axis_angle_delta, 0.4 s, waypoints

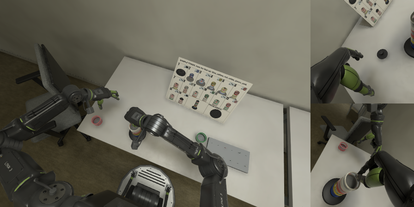R 389 176 201, 5 17 -98, 27 95 18, 0, tips 15 40 124, 17 51 125, 6 45 63, -10 42 56, -22 41 51. L 461 365 157, 0 0 -100, -85 52 0, 94, tips 15 8 124, 24 -101 126, 7 -101 125, -10 -41 66, -21 -39 59. Base. Camera 224 -10 877, 41 15 -90, 35 -94 0

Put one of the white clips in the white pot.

right position: -0.4 -0.2 -3.3; gripper: 0.0; thumb: 0.0 -0.1 0.0; index: 0.0 0.1 0.0; middle: 0.0 0.0 0.0; ring: 0.0 0.0 0.0; little: 0.0 0.0 0.0
left position: 0.0 -0.1 0.0; rotation: 1.00 0.00 -0.08 0.1; gripper: 9.4; thumb: 0.0 0.0 0.1; index: 0.0 0.1 0.0; middle: 0.0 0.0 0.0; ring: 0.0 0.0 0.0; little: 0.0 0.0 0.0
base: 0.0 0.0 0.0
